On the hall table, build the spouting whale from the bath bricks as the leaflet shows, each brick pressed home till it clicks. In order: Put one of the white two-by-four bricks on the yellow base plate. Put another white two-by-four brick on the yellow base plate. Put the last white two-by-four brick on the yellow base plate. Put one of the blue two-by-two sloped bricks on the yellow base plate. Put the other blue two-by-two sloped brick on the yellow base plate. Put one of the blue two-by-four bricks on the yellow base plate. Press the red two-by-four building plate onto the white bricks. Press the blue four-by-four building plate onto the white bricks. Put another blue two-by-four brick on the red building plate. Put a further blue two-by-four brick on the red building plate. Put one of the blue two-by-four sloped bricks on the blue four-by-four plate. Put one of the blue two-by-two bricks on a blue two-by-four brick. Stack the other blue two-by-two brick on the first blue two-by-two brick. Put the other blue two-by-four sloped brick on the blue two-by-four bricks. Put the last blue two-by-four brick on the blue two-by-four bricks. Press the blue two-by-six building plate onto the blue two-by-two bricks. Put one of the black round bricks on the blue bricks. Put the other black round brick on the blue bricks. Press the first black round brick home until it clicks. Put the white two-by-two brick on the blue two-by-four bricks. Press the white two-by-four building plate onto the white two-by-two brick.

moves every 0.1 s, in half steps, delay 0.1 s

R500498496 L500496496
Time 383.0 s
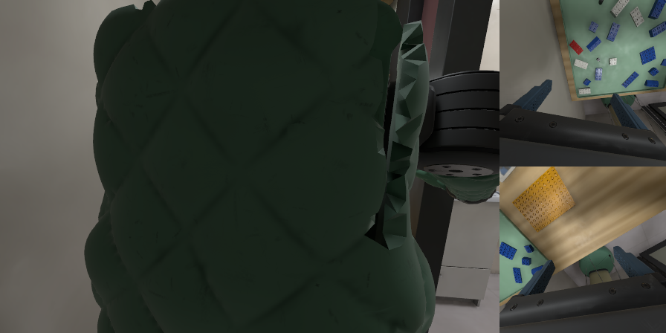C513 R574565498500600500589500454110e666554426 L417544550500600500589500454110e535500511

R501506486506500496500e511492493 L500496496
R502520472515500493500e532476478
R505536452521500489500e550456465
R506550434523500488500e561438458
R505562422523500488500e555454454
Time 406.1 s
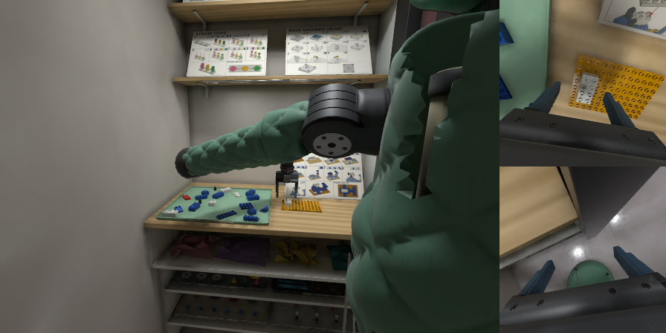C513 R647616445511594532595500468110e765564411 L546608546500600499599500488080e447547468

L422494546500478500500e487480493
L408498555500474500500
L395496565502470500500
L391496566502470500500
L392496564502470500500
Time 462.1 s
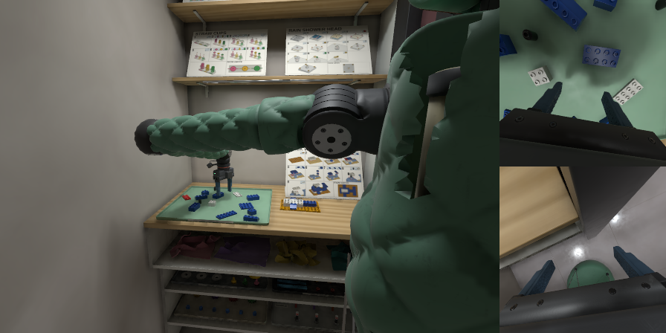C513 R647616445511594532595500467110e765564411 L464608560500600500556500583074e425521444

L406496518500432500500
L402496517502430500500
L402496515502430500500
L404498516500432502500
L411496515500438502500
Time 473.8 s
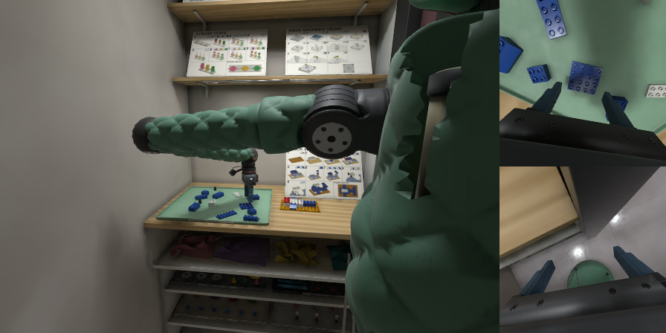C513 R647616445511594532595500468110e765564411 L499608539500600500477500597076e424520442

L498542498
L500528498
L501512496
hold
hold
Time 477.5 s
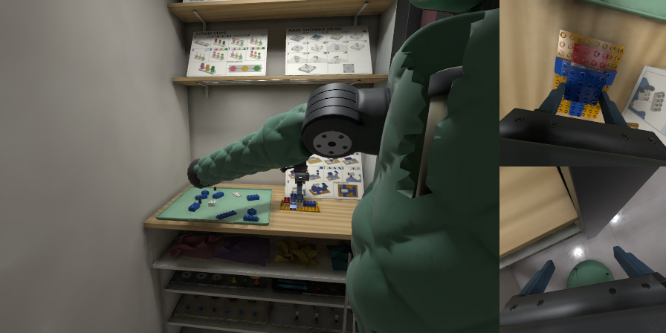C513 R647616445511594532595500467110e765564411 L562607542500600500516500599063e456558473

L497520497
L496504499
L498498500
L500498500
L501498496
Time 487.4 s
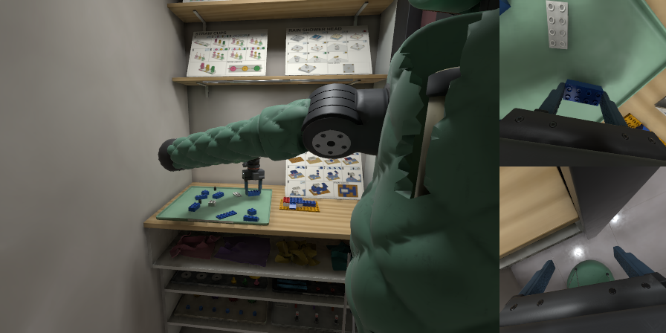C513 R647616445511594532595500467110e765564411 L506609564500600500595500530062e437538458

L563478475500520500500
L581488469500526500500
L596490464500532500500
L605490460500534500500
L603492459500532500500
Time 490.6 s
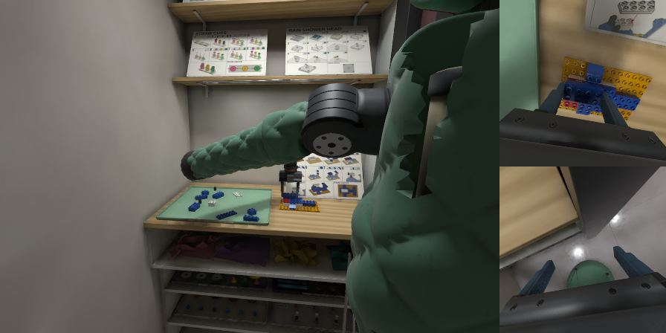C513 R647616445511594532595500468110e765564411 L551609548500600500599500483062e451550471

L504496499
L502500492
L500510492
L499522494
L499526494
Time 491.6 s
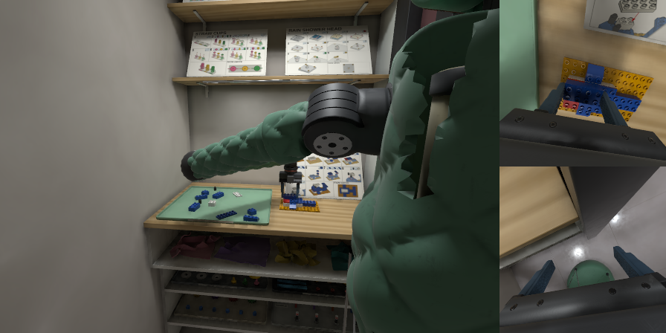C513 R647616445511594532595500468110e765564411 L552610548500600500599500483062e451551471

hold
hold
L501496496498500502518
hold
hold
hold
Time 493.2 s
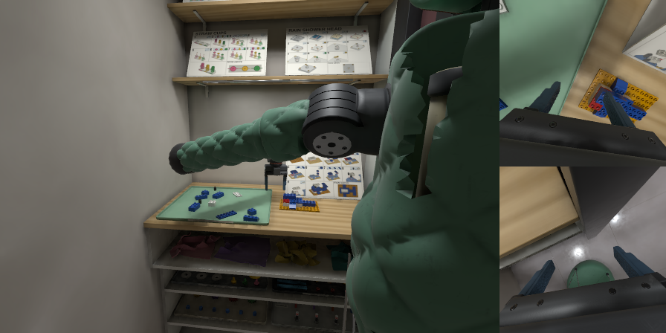C513 R647616445511594532595500468110e765564411 L530601554500600499600500510080e442541464

L374506533502452500500
L374508531502452500500
L376510532500452500500
L378510532500452500500
L376508532502452502500
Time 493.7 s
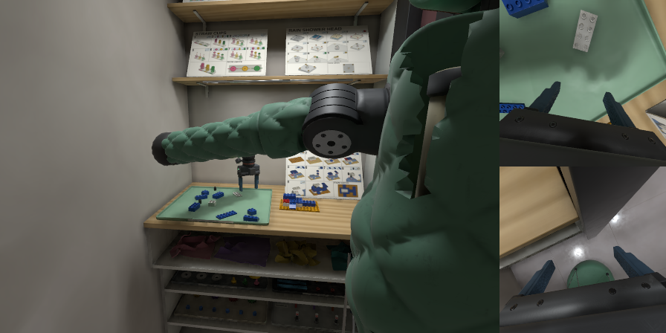C513 R647616445511594532595500467110e765564411 L496604563501600499585500552080e433532454

L387506530502458502500
L396506526502464500500
L416504520502470500500
L433502516500478502500
L452502512500486502500
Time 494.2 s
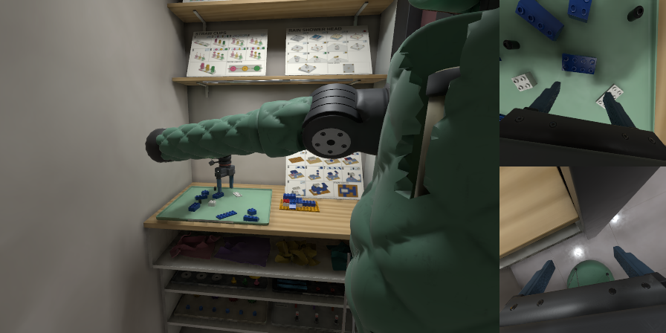C513 R647616445511594532595500467110e765564411 L466607571501600500560500580080e430529451

L468500507502490500500e509508514
L481498502
L490494500
L497498497
hold
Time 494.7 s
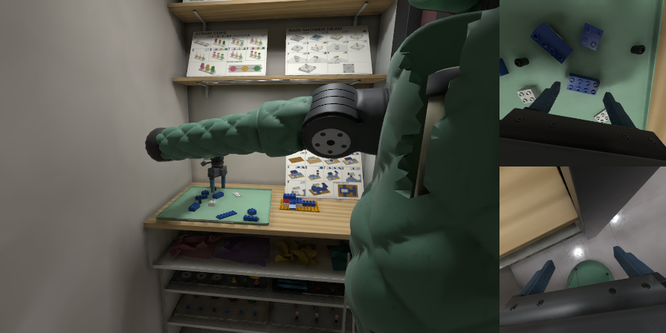C513 R647616445511594532595500468110e766564411 L457608573500600500553500585080e430528451

L500496498
hold
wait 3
L503494497
hold
hold
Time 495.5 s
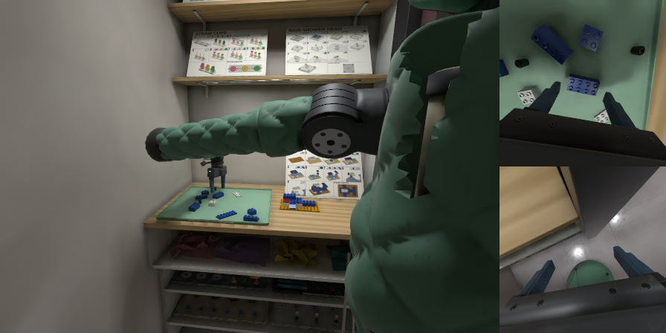C513 R647616445511594532595500467110e766564411 L457608573500600500553500585080e430528451

hold
L502518498
L502536498
L502536498
L500522498
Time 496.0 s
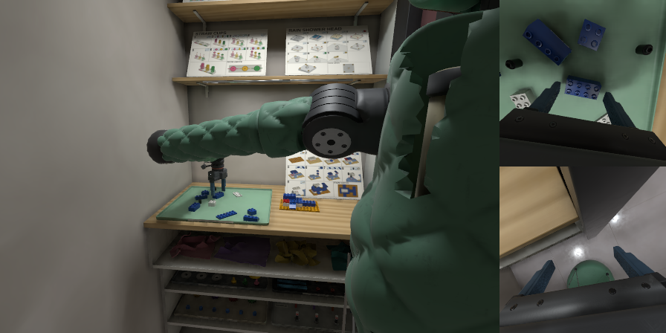C513 R647616445511594532595500467110e766564411 L458614573500600500553500585080e431530452

L501508496
hold
hold
hold
L500496498500500500472
hold
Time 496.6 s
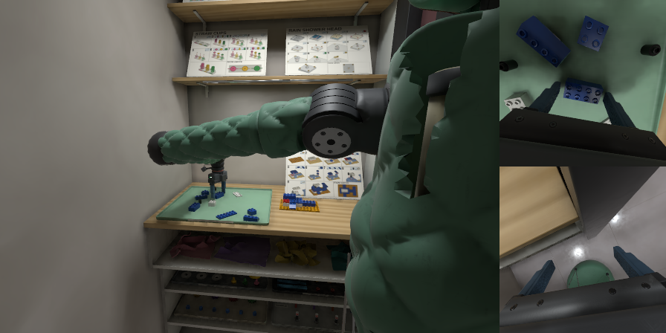C513 R647616445511594532595500467110e766564410 L458616573500600500553500585080e431531452

hold
hold
hold
hold
L501490496
L503466497
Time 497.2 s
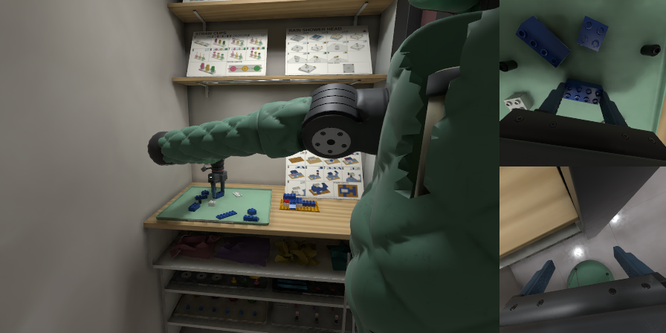C513 R647616445511594532595500467110e766564411 L458616573500600500553500585062e431531452

L509440496500502500500
L523444489500508500500
L539464482500514500500
L559480474500522500500
L576484470500528500500
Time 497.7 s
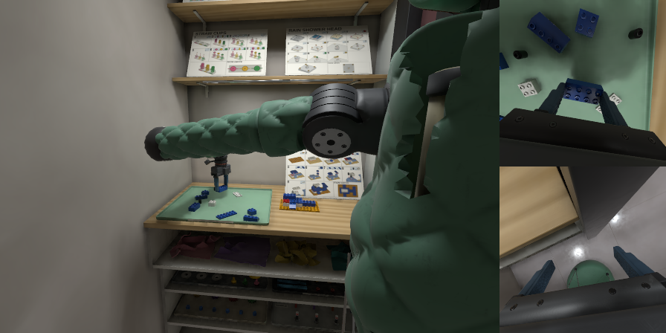C513 R647616445511594532595500467110e766564410 L464606571500600500560500580062e430527451

L592486463500534500500
L603486459500540500500
L608484456500542500500
L610484457498542500500e518522522
L608484458498540500500e521522527
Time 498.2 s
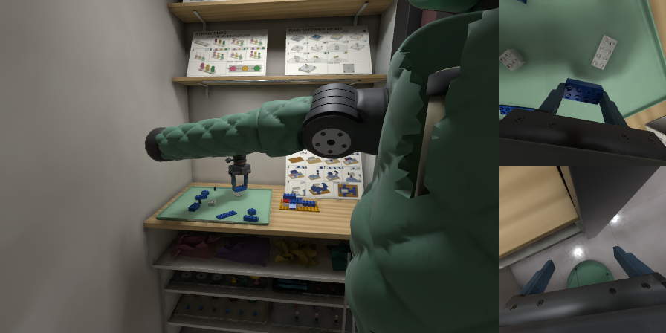C513 R647616445511594532595500467110e766564411 L490603561499600501584500555062e430528451

L608486458500540500500
L608486456500540498500
L610486455498542500500
L608488456498542500500
L608490456500542500500
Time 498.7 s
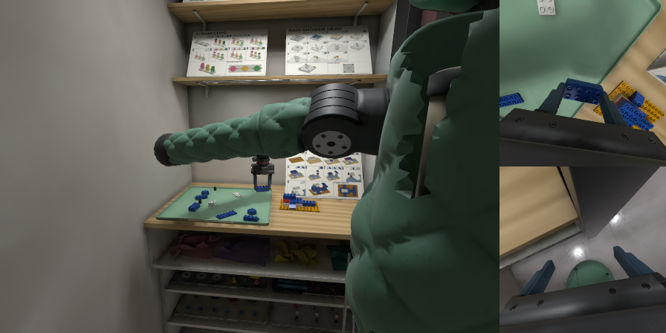C513 R647616445511594532595500467110e765564411 L520600551500600500598500519062e434533457

L597494460500536500500
L588496464500530500500
L574496471500524500500
L561496477500520498500
L543496481500512498500
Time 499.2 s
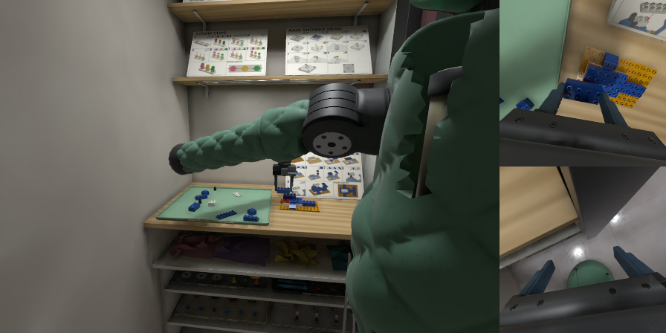C513 R647616445511594532595500468110e765564411 L544599542500600500599500489062e443543465

L532498485500508500500
L519502490
L510506494500502500500
hold
L503498497
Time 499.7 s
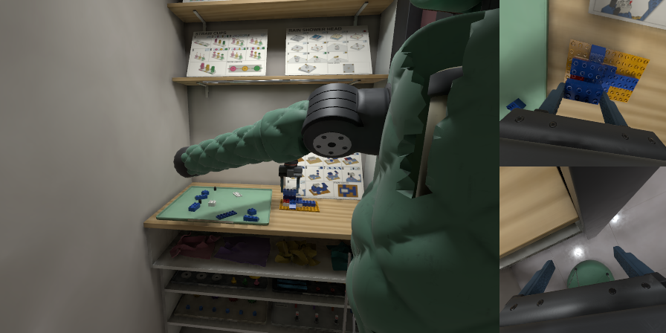C513 R647616445511594532595500468110e765564411 L550600540500600500599500483062e446546468

hold
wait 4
L500516498
L500534498498500500500e511512507
L502532500
L503516505
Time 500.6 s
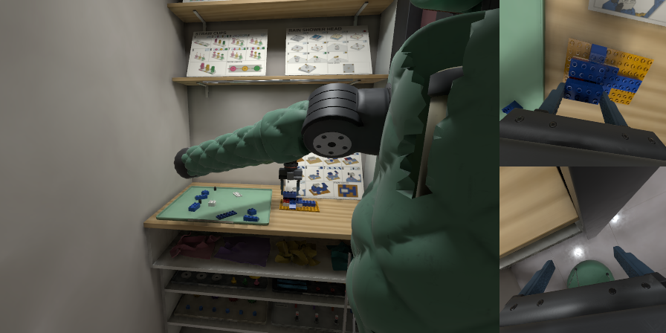C513 R647616445511594532595500467110e765564411 L550604540500600499599500483062e447547468

L504510501
L503506497
L498502498
L496498499
L500498498
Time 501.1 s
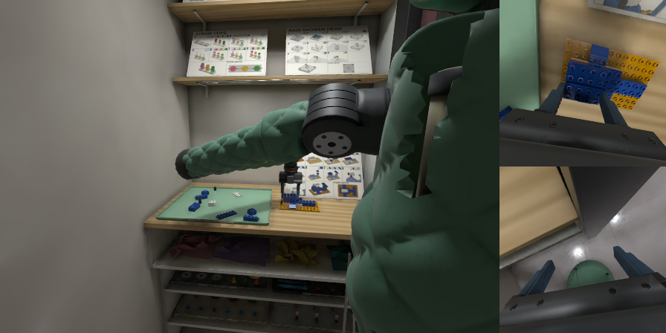C513 R647616445511594532595500468110e765564411 L550608541500600499599500483062e447548468

L505498497
L503510495
L499522494
L500526492
hold
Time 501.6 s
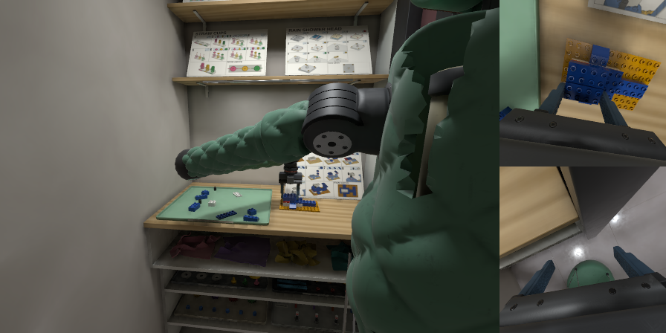C513 R647616445511594532595500468110e765564411 L550609541500600500599500483062e447548468

L499510496
L500498498
L500496498
hold
hold
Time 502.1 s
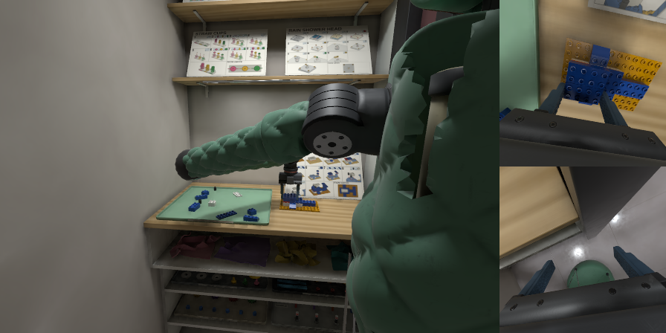C513 R647616445511594532595500468110e765564411 L550609541500600500599500483062e447549468

hold
hold
hold
L500496498500500502518
hold
hold
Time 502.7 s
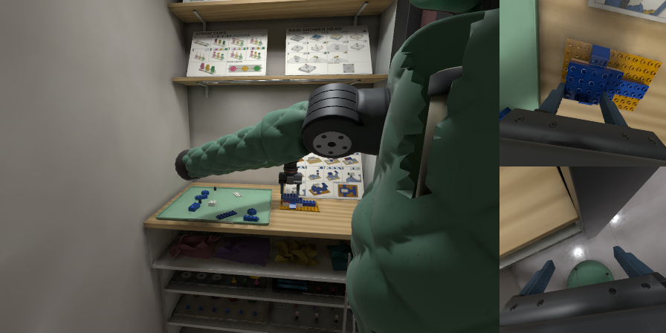C513 R647616445511594532595500467110e765564411 L550609541500600499599500483062e447549468

L500496498500500500500
hold
L499478496
L497456493
L487454485
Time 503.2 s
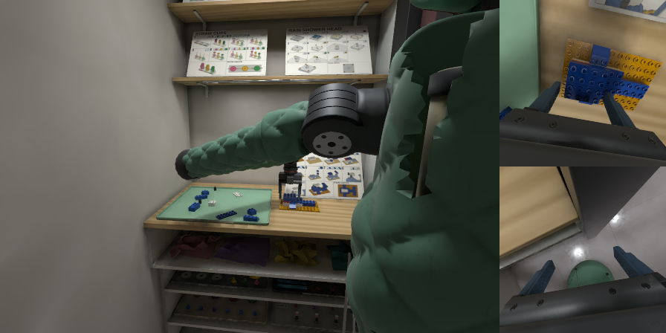C513 R647616445511594532595500467110e765564411 L550608541500600499599500483080e447548468

L473470474500502500500
L456484459500506500500
L440492448500506500500
L427498434500508500500
L418500426500510500500
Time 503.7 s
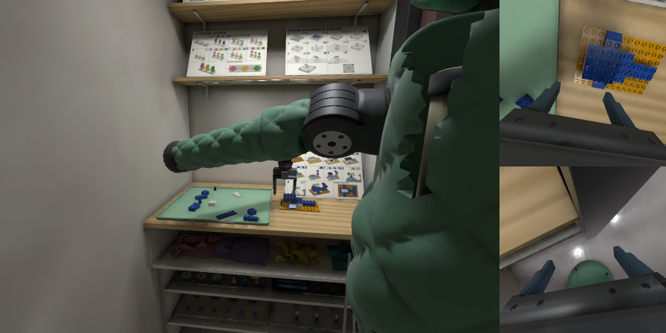C513 R647616445511594532595500468110e765564411 L540601532500600500598500480080e438538459

L411506423500510500500
L411514421500508500500
L417518424500508500500
L423516432500508500500
L433514442500506500500
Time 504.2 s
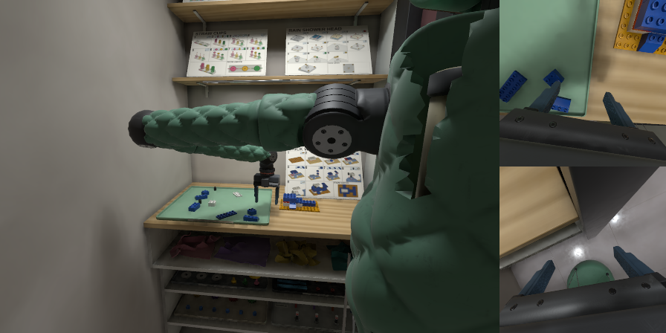C513 R647616445511594532595500467110e765564411 L518604512500600500596500472080e422512438

L447510453500506500500
L459506464
L471504473
L484502482
L490498490
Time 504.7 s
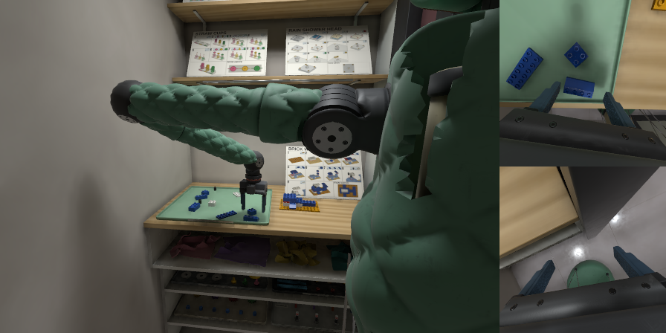C513 R647616445511594532595500467110e765564411 L504608501500600500595500468080e419494428

hold
L499498496
L501498496
L501496496500502500500
hold
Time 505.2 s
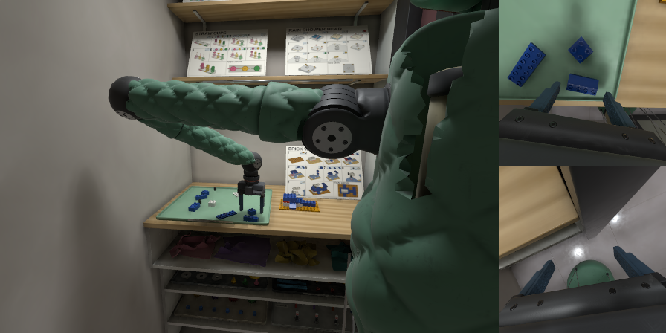C513 R647616445511594532595500468110e765564411 L502608499500600500595500468080e418492427

hold
L500520498
L500540500
L500538498
L500522498
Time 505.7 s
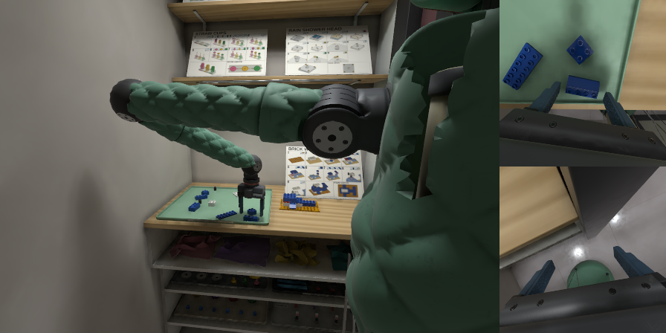C513 R647616445511594532595500467110e765564411 L502613499500600500594500467080e419495428

L502508498
L503500497
hold
hold
hold
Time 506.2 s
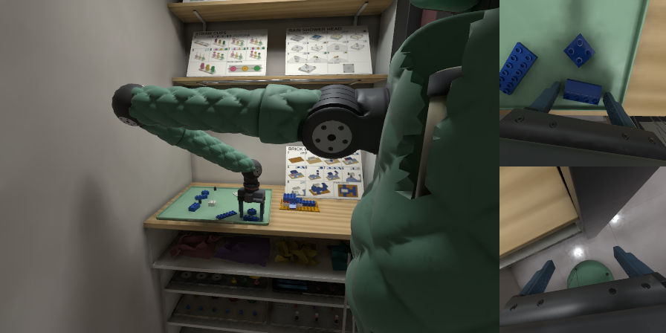C513 R647616445511594532595500468110e765564411 L502616499500600500594500467080e419497429

hold
hold
L500498500
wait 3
L501496496500500500472
hold
hold
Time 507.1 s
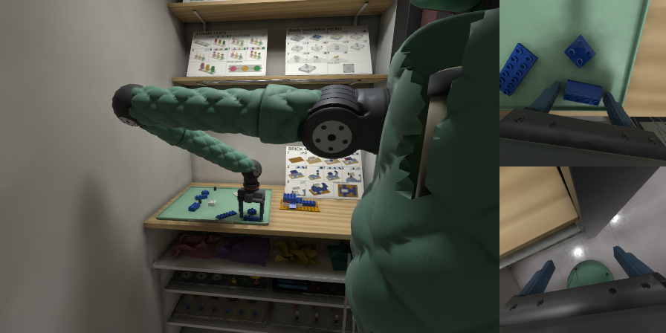C513 R647616445511594532595500468110e765564411 L502616500500600500594500467080e419497430

hold
hold
hold
L502480498
L504452501
L513442507500506500500
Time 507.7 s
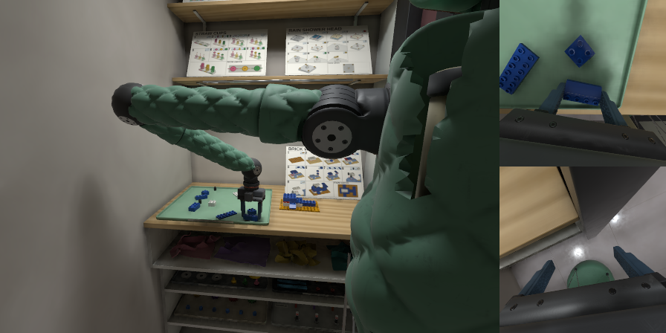C513 R647616445511594532595500468110e765564411 L502614500500600500594500467062e419496429

L528452514500518500500
L545468526500530500500
L563478541500542500500
L577482552500552500500
L591478559500560500500
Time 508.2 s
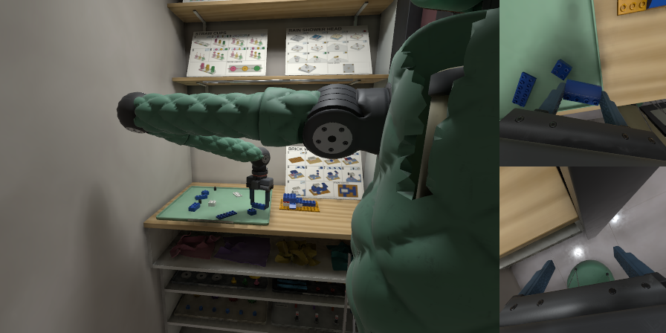C513 R647616445511594532595500467110e765564411 L514604508500600500582499443062e420502433

L597476562502564500500e549622583
L599478563502568500500e562612590
L599484563502568500500e572608590
L599492563502566500500e579602587
L593496560502562500500e582586582
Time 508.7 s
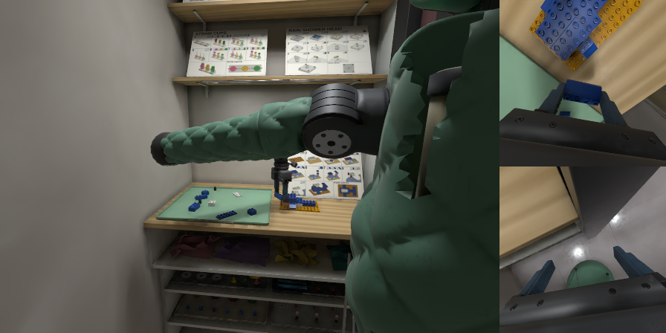C513 R647616445511594532595500468110e765564411 L539600526500600499534499406062e433532454

L586496556502556500500e583568578
L574496545502546500500
L562496536502536500500
L545496528500526500500
L533496520500518500500
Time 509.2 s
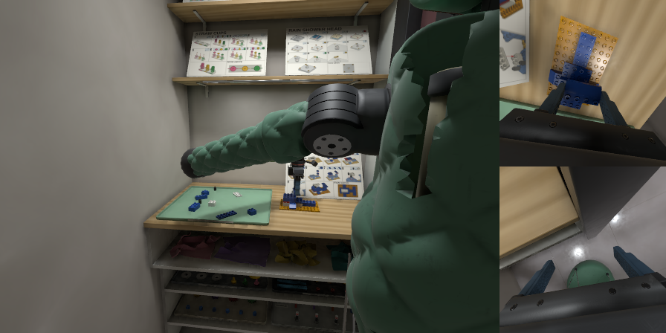C513 R647616445511594532595500468110e765564411 L559600540500600500490500401062e451548472

L522500511
L513504505502502500500
L508504502
hold
L500498498
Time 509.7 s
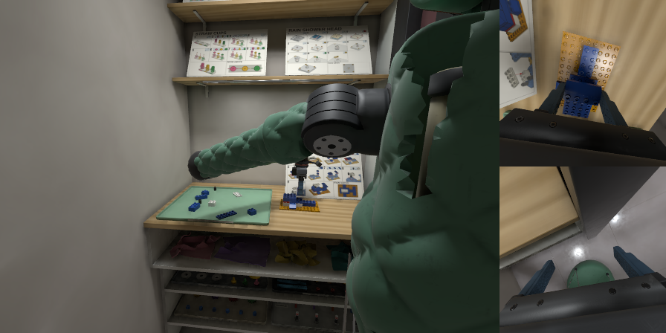C513 R647616445511594532595500467110e765564411 L564601543500600500484500401062e456551476

hold
hold
L500516498
L498532498500502502500
L497530497
L494518499
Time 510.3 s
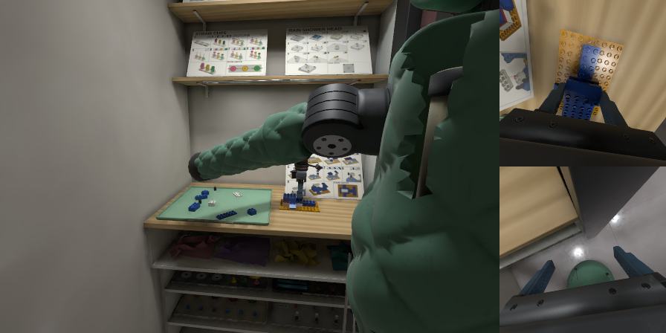C513 R647616445511594532595500467110e765564411 L563606543499600500483500402062e457552476

L494510499
L498506500
L501502496
L501498494
L501498496
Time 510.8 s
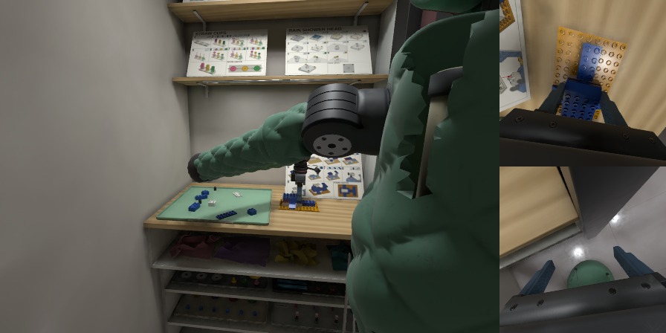C513 R647616445511594532595500468110e765564411 L562609543499600500483500402062e456553475

L502500500
L500512498
L499524494
L500528492
hold
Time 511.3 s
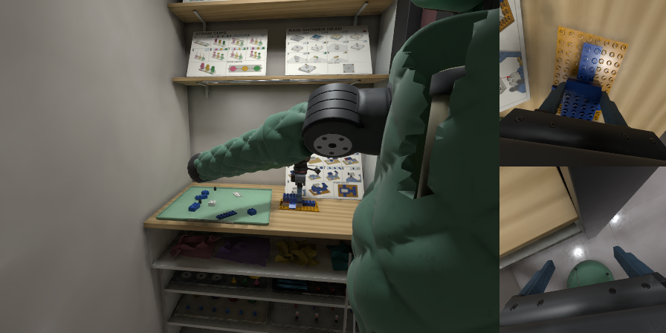C513 R647616445511594532595500467110e765564411 L562609543499600501483501401063e456553475

L501512494
L501500496
L500498498
hold
hold
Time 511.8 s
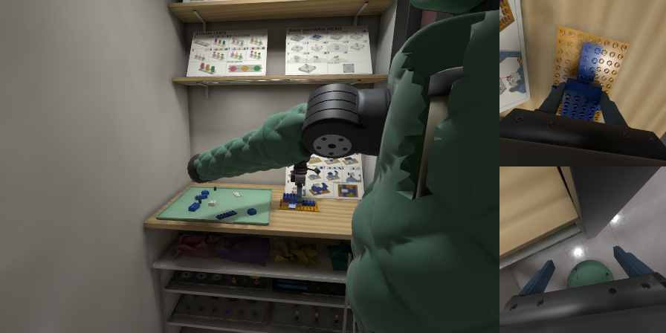C513 R647616445511594532595500468110e765565411 L562609543499600501483501402062e456554475

hold
L501498496498500500513
hold
hold
hold
L501492496
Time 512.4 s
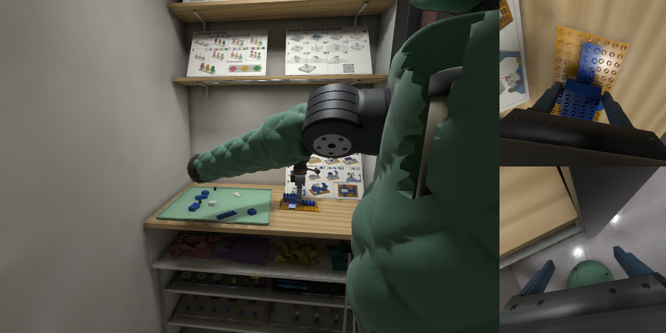C513 R647616445511594532595500467110e765564411 L562610543499600500483500402075e456554475

L499470496
L493448494502498500500
L478454487502492500500
L462474479500484500500
L439488472498476500500
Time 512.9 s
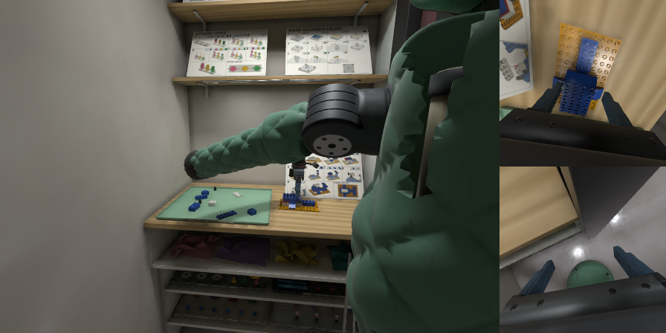C513 R647616445511594532595500468110e765564411 L559602541499600501487501401075e453550474

L420494464500468500500
L405498456500460500500
L394498450500456500500
L390500451500456500500
L392504451498456500500
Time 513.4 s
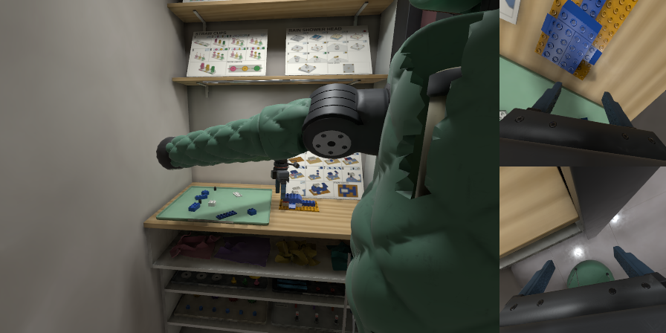C513 R647616445511594532595500468110e765564411 L534601531500600501521501402075e435536457

L398514453498458500500
L409520457500464500500
L424518465500472500500
L437514472500478500500
L455510480500486500500
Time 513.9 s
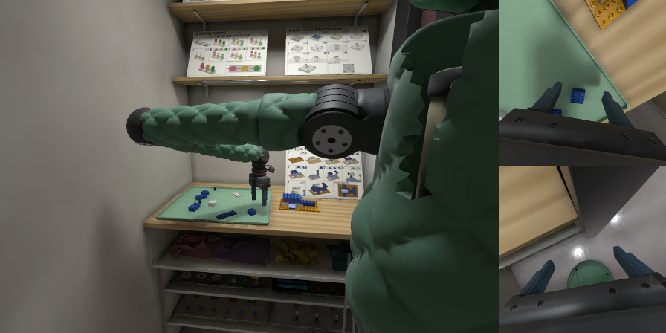C513 R647616445511594532595500467110e765564411 L510606519500600500552500415075e422513439

L467506482500492500500
L480502487500496500500
L492500492
hold
L500496498
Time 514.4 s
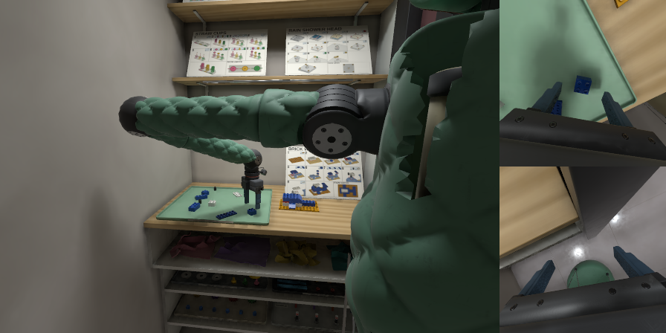C513 R647616445511594532595500467110e765564411 L503608516500600500557500418075e420505434

hold
L500496498
L500500498500500500473
L500518498
L500536498500498500500
L500534498
L501522496
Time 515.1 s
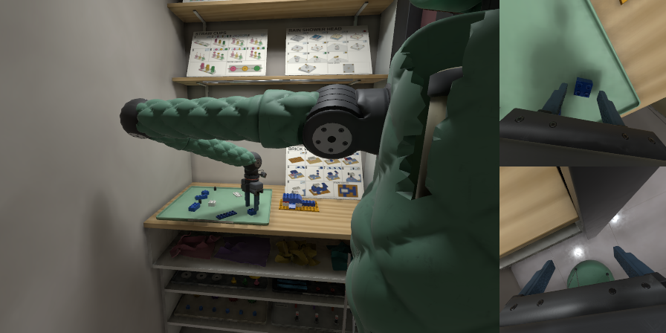C513 R647616445511594532595500468110e765564411 L503613517500600500558500418048e420507435

L501510496
L500500498502500500500
hold
hold
L500496498500500500472
